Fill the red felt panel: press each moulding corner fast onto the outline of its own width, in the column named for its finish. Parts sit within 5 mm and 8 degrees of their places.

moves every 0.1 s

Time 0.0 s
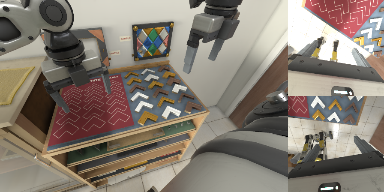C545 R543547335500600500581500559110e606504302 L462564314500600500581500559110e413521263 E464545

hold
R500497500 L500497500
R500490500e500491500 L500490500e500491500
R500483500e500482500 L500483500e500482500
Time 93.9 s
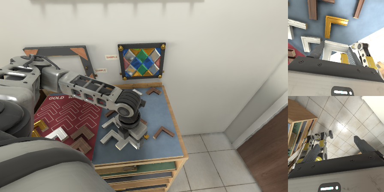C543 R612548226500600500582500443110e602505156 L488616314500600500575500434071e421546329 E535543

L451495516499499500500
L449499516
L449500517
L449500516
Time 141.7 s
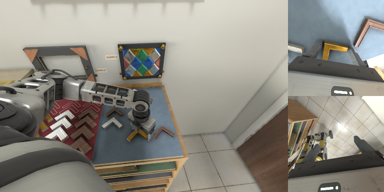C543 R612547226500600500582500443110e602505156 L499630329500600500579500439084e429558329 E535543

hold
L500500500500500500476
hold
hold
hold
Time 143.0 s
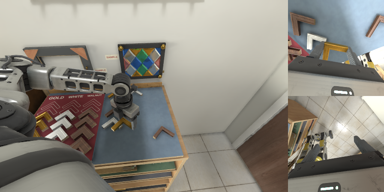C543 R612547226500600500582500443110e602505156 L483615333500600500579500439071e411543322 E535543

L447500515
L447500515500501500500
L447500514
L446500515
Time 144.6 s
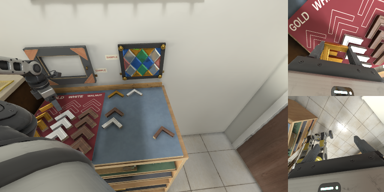C543 R612548226500600500582500443110e602505156 L389615359501600500578499437071e392521300 E535543

L467509509
L478512507
L488511504
L494508501
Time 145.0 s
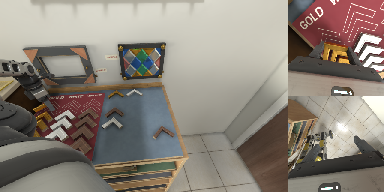C543 R612547226500600500582500443110e602505156 L376620363500600499577499436071e394526305 E535543

L498504500
hold
hold
hold
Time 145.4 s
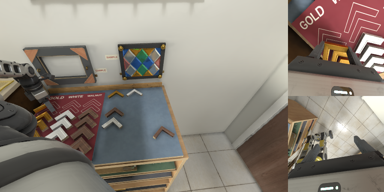C543 R612548226500600500582500443110e602505156 L376621363500600500577500437071e395527306 E535543

L500506500
L501512500
L501513500
L500510500501499500510
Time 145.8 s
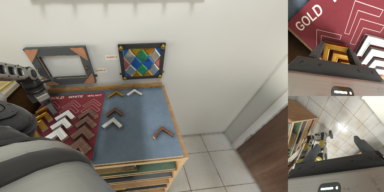C543 R612548226500600500582500443110e602505156 L376626363500600500577500437076e396529307 E535543

L499506500
L499501500500500500500
L500492500
L500485500500501500500
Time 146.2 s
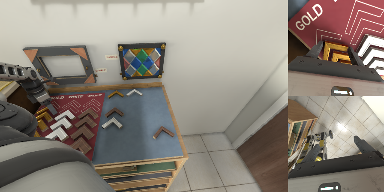C543 R612548226500600500582500443110e602505156 L376625363500600500577500437081e396529307 E535543

L500487500
hold
L500499500
hold
L500499500500500500460
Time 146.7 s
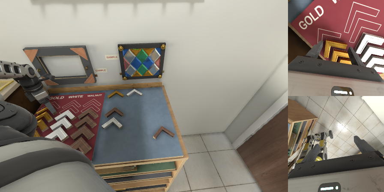C543 R612548226500600500582500443110e602505156 L376622363500600500577500436081e395527306 E535543

L500500500
hold
hold
L500502500
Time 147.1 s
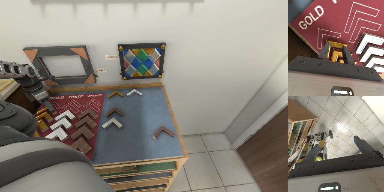C543 R612548226500600500582500443110e602505156 L376622363500600500577500436041e395527306 E535543

L500505500
L500506500
L500504500
hold
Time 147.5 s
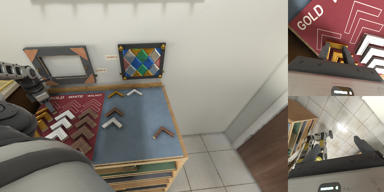C543 R612548226500600500582500443110e602505156 L376624363500600500577500436041e395528307 E535543

L500501500
L500502500
hold
hold
L500502500
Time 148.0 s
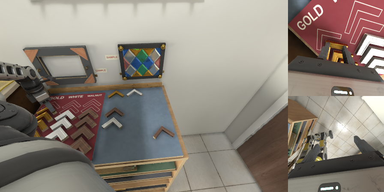C543 R612548226500600500582500443110e602505156 L376624363500600500577500437041e395528307 E535543

L500505500
L500509500
L500511500
hold
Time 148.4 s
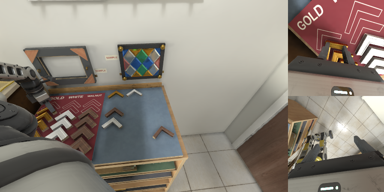C543 R612548226500600500582500443110e601506156 L375625364500600501577500437041e395529308 E535543

hold
L500500500
L501489499
L506481499
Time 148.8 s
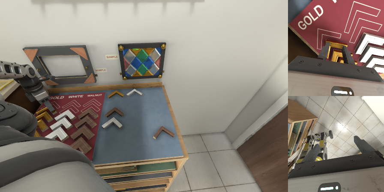C543 R612547226500600500582500443110e602505156 L377621363500600500577500436041e395527306 E535543

L514479497
L525484495e492489484
L536490493500501500540e493491486
L545495491500501500540e496491490
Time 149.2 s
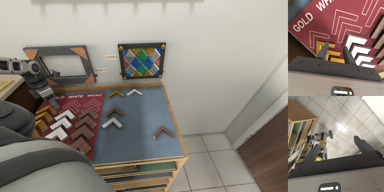C543 R612547226500600500582500443110e602505156 L389615360500600500577500436061e392522300 E535543

L551498489500501500538e499491496
L553500488e500495499
L552501488499501499500
L552500489500502499500
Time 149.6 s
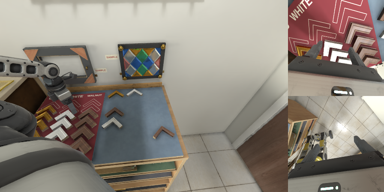C543 R612547226500600500582500443110e602505156 L412615355500600500576500434084e391520299 E535543

L553500489
L553500489500501500500
L553501489499501500500
L553501488499501499500
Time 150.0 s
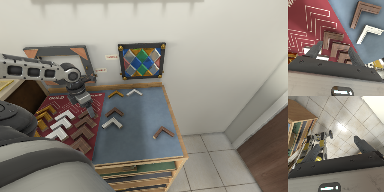C543 R612547226500600500582500443110e602505156 L435615350500600500574500433084e393523303 E535543

L552500488500501499500
L552500489500501500500
L551502489500501500500
L545507491
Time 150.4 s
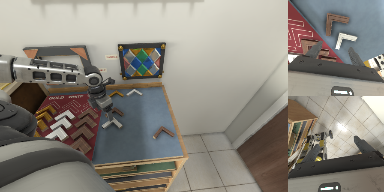C543 R612547226500600500582500443110e602505156 L458616345500600500573500432084e399531312 E535543

L536512492
L524516495
L513516497500501500500
L505511499
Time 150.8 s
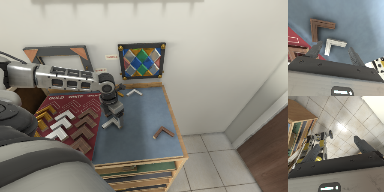C543 R612547226500600500582500443110e602505156 L467622344500600500573500431084e405539318 E535543

L501506500
L500503500
hold
hold
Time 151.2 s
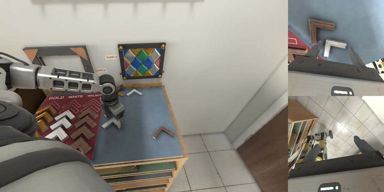C543 R612547226500600500582500443110e602505156 L467623344500600500573500431084e406540318 E535543

L500508500
L500516500499500500500
L500516500
L500511500
